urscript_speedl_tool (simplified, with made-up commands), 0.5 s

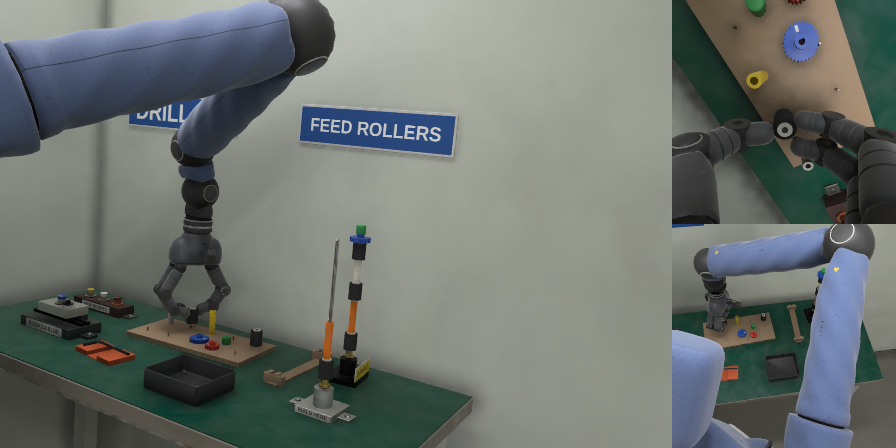R -272 401 1344, -1 100 0, -85 -1 -52, 17, tips 0 -21 158, 15 19 160, -15 18 159. Camera 441, 1 13 99, 100 -9 0

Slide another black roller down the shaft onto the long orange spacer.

speedl(in_tool([0.144, -0.005, -0.143, 0.00, 0.00, 0.00]), a=5)
rq_move(233)
set_thumb([0.000, 0.000, 0.000])
set_index([0.000, 0.000, 0.000])
set_middle([0.000, -0.002, 0.000])
